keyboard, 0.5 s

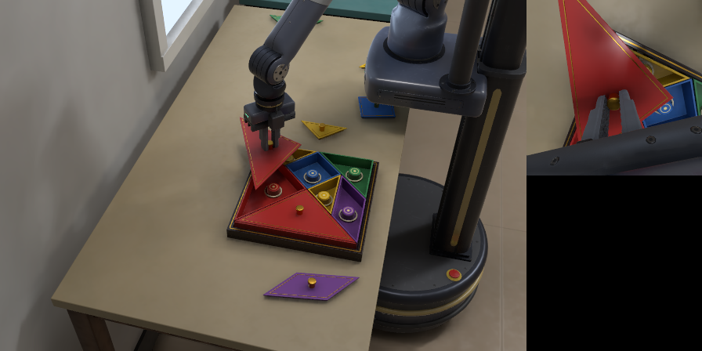R -2 973 1148, 0 100 2, 90 0 44, 17. Base. Camera 1075, -1 68 73, 100 2 0

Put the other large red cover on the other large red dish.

> d7 f12 s73 e21 x17
